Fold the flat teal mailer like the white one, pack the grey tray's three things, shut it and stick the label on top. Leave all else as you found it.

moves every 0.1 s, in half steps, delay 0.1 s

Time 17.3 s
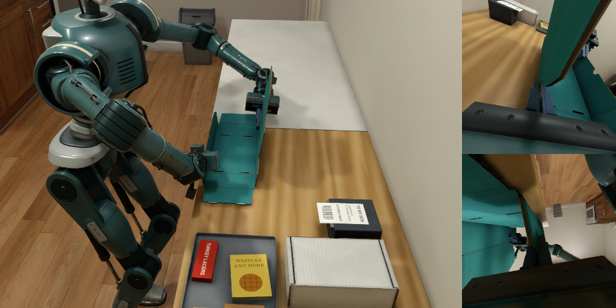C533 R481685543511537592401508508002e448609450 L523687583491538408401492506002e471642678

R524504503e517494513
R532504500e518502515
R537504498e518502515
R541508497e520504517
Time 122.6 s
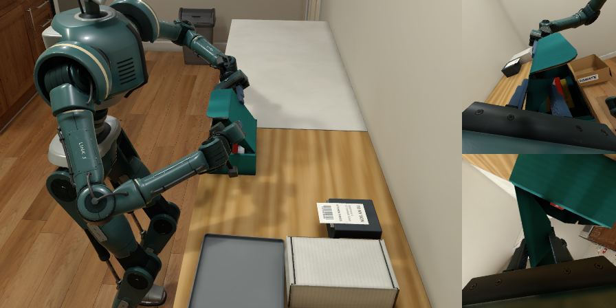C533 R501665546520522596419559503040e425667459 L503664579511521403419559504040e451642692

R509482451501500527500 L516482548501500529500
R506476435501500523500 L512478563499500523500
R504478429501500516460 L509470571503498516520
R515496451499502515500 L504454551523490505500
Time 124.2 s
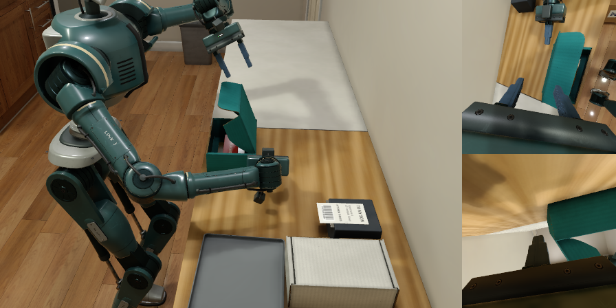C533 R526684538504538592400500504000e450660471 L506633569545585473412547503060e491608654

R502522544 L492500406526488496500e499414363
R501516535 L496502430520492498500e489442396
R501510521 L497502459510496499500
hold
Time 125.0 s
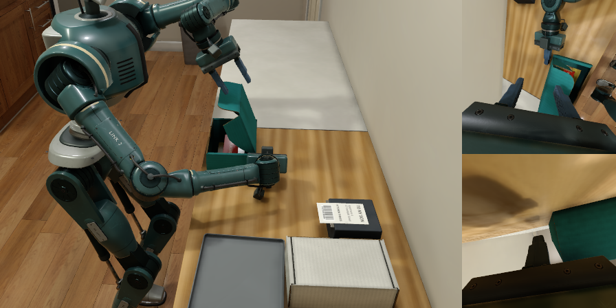C533 R526690549504538592400500505000e452663477 L504633547550587497414550504060e493592621

R479496507502498499500 L496532506
R477498507 L491542505
R484498503 L486544502
R492500501 L473548501499500504500
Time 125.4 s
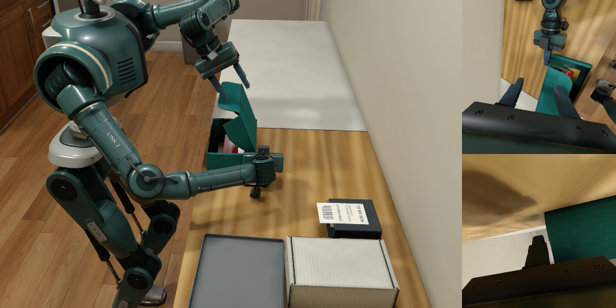C533 R523689550504538593400500504000e449664475 L503640547550587498414550503060e494595621

L458552501499500511500
L454558502501500516500
L461562502502500518500
L475560500502500518500
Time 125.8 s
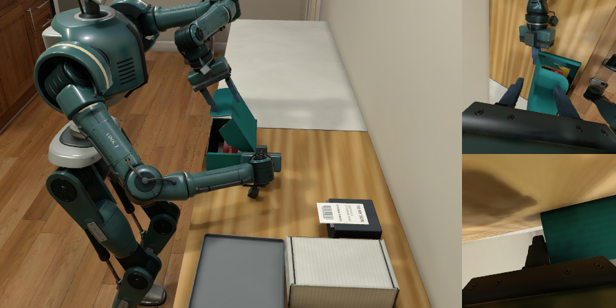C533 R522689550504538593400500504000e449664475 L496650548544590498410544504060e495600620

L489554499500500519500
L502544499501500521500
L511536501501500523500
L515528501502500525500
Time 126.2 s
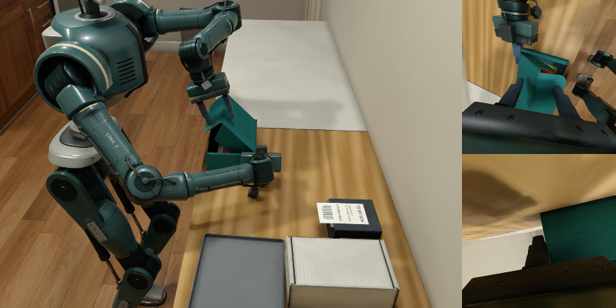C533 R522689550503538593400500504000e449664475 L492661547531595498405531504060e497607621

L515524501501500527500
L513524500501500529500
L511524501501500529500
L506518500501500521500
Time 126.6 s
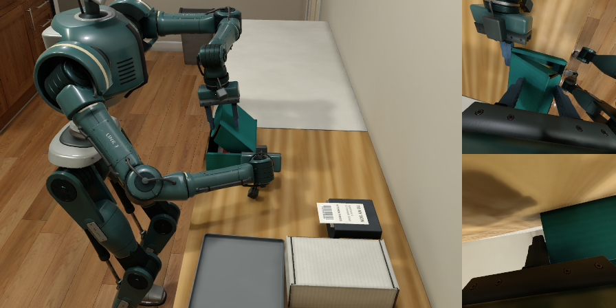C533 R522689550503538593400500504000e449664475 L495667547508600499400508504060e497615623

hold
hold
hold
L498514501502500493500
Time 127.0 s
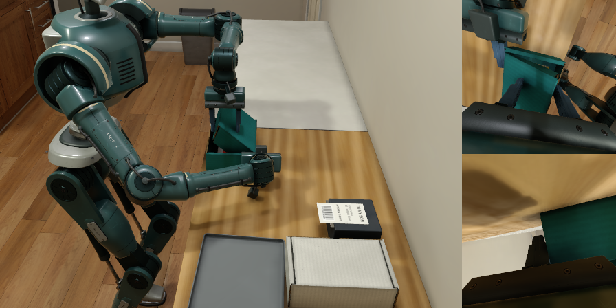C533 R522689550503537593400500504000e449664475 L495668547501600499400501504060e497616623

L492526501501500485500
L490532501499500477500
L492534501499500471500
L494532502498500469500
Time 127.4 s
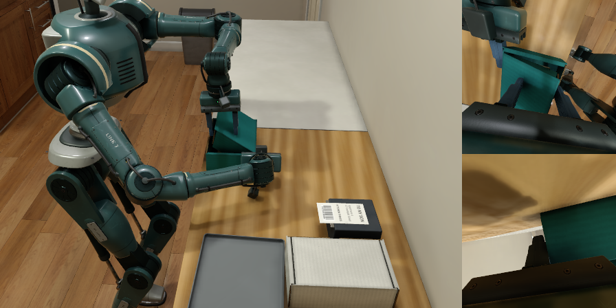C533 R522689550503537593400500504000e449664475 L494672547510599499401510504061e497616623

L494528500499500473511
L490520501499498492500
R502498499 L482514502500498513524
R505486490 L482510502501500527500
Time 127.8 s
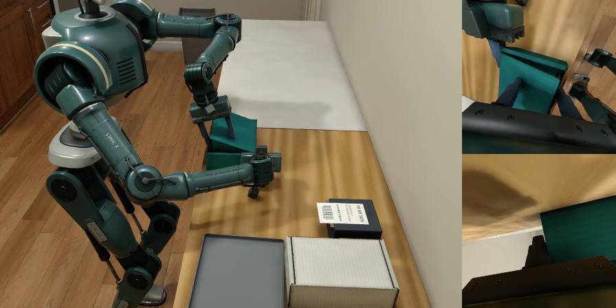C533 R522689550503537593400500504000e449664475 L491677548526597498404526504070e497617621

R510470480 L479510501502500531500
R513450470 L485512501501500529500
R511434463 L489512499501500523500
R510418453497502497500 L494514500501500515500
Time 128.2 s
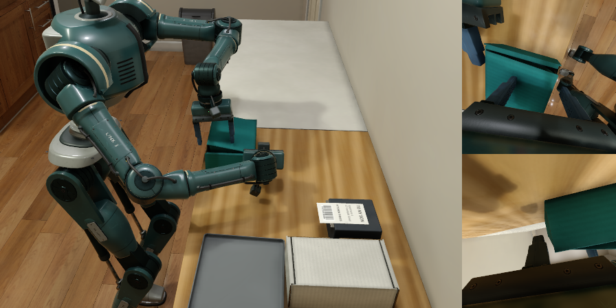C533 R524683546503537593400500504000e450662473 L488679548507600499400507504085e497620622

R508412441493506492524 L496512501501500508500
R516424419481514481500 L498512501
R524446400467522469500 L500512500
R531470395457528459500
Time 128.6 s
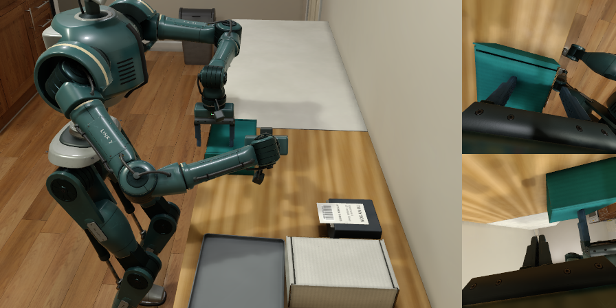C533 R526667533511543589401508509007e448654464 L488681548500600499400500504085e497623623

R533484396454530456500e453460442 L498504501
R533494403454530456500e452464449 L498490501
R531496408454530456500 L501472504501500502460
R528498411454530456500 L513454519501500497460
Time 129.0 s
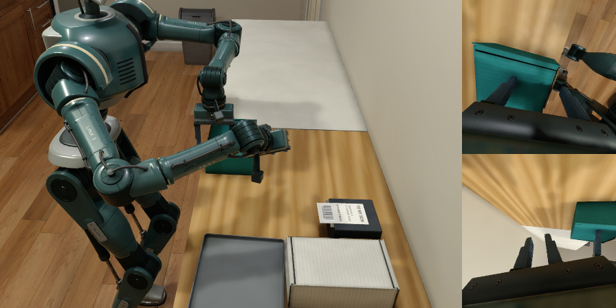C533 R533662511545560566412542521024e439645451 L487681548501600499400501504085e497623623

R528502411454530456500 L523446539499500492460
R529506408454530456500 L534446560499500485460
R528506405454530456500 L541450575500500481460
R524508406457528459500 L541458575500500481460
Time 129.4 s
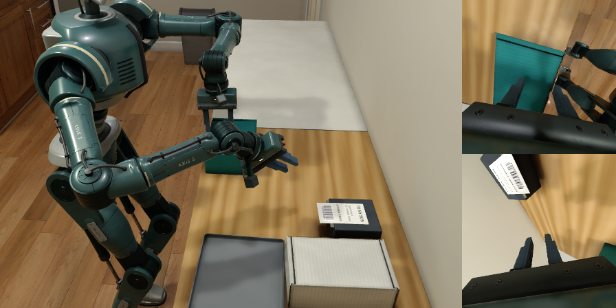C533 R539662492575557533436574518024e429642445 L492671555506600499400506504052e497616631

R522510413460526462500 L538464565499500484460
R519510429467520471500 L531472551500500487466
R512508448476516478500 L523478537501500491500
R507504470487510487500 L511488520
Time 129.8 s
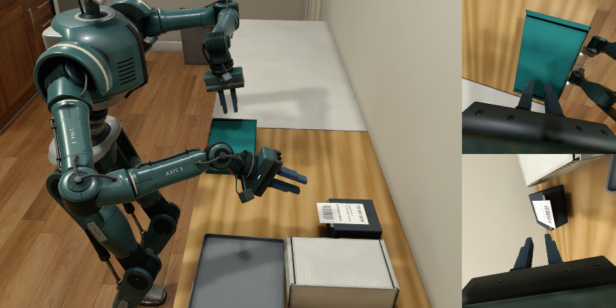C533 R544664475592539504460592504024e423647445 L500663569519598499402519504016e495611645

hold
hold
hold
hold
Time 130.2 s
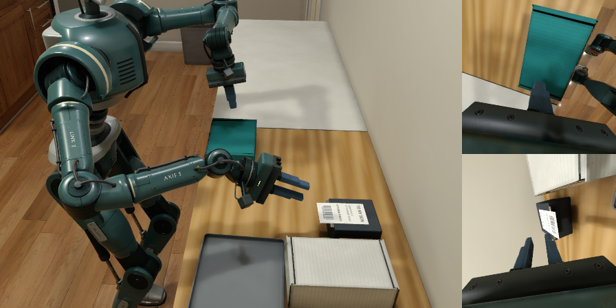C533 R545665471594534498466594501024e423650446 L501661572520598499402521504000e494610648

R503524501
R507546502500502500500
R511560503500504500500e507532521
R518560503
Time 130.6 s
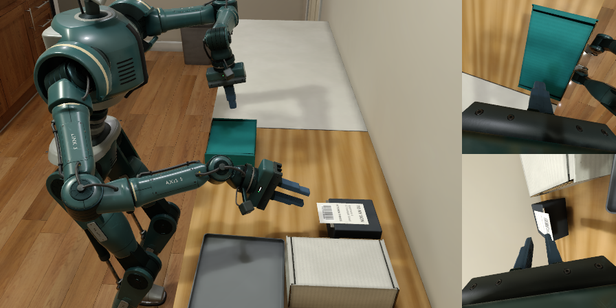C533 R546672471594534497466594501024e423655449 L501661572520598499402520504000e494610647

R532548502
R544532500500502500500
R546516500
R535506499500500500476
